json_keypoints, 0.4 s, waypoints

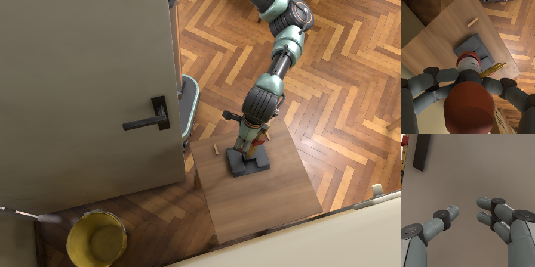R 343 -74 166, 68 74 2, 66 -62 43, 24, tips 0 -21 145, 12 20 147, -12 20 146. L 413 472 269, -2 0 -100, -98 18 2, 28, tips 0 25 130, 12 -19 131, -12 -21 131. Base. Camera 778 397 1141, -37 -7 -93, -23 97 2
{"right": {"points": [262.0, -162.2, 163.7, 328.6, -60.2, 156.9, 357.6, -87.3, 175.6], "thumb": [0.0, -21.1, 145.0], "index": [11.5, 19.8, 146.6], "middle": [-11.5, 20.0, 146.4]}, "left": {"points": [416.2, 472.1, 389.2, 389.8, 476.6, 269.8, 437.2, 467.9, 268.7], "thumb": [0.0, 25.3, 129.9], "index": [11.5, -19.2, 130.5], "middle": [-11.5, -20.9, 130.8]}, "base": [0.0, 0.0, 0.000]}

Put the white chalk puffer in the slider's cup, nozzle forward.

{"right": {"points": [261.6, -162.6, 163.9, 328.0, -60.4, 157.1, 357.3, -87.8, 175.8], "thumb": [0.0, -20.6, 145.2], "index": [11.5, 20.7, 147.0], "middle": [-11.5, 20.3, 146.0]}, "left": {"points": [415.9, 473.3, 378.7, 396.9, 476.2, 259.1, 429.6, 470.3, 258.4], "thumb": [0.0, 20.3, 127.7], "index": [11.5, -15.7, 129.2], "middle": [-11.5, -15.2, 128.7]}, "base": [-0.1, 0.1, 0.000]}
